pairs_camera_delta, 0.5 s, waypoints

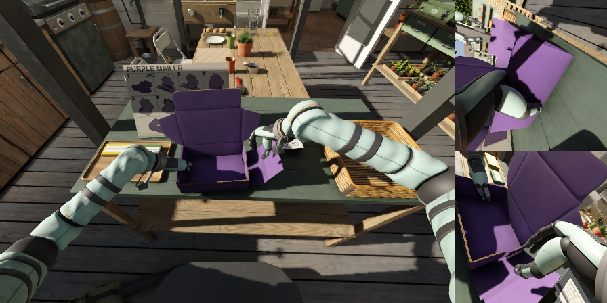R 98 -3 557, -9 69 72, -58 -62 52, 34, tips 13 13 105, 18 61 105, 3 58 105. L -168 70 665, 3 26 97, -99 11 0, 4, tips 13 -31 104, 17 -47 104, 4 -48 105. Base. Head 0 45. Camera 578, 0 -63 -78

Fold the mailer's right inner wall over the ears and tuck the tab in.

R: position x=+35 y=-11 z=+2 rotation rx=+10.5 ry=-6.4 rz=-15.2 grip=-17 thumb thumb_x=+1 thumb_y=+15 thumb_z=-2 index index_x=+0 index_y=-9 index_z=-1 middle middle_x=+0 middle_y=-3 middle_z=-1 | L: position x=-2 y=+1 z=+2 rotation rx=+0.3 ry=-0.2 rz=-0.3 grip=-4 thumb thumb_x=+3 thumb_y=-23 thumb_z=-11 index index_x=+0 index_y=+13 index_z=-7 middle middle_x=+0 middle_y=+8 middle_z=-4 | base forward=+0 left=+0 turn_left=+0.0 | head pan=+0.1 tilt=+0.0
